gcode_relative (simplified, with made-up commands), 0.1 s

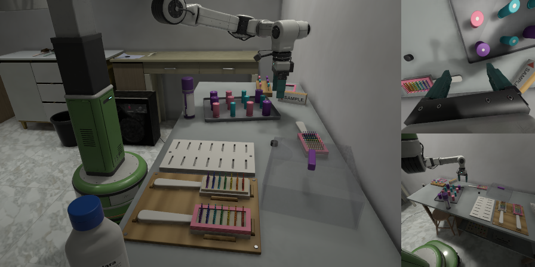R 771 -84 971, 0 -1 -100, -8 100 -1, 82. Base. Camera 638 -1154 1314, -15 88 -45, 99 15 -3

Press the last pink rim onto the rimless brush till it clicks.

G91 G1 X6.1 Y22.3 Z-1.3 A-0.3 B0.0 C3.8 S82.2
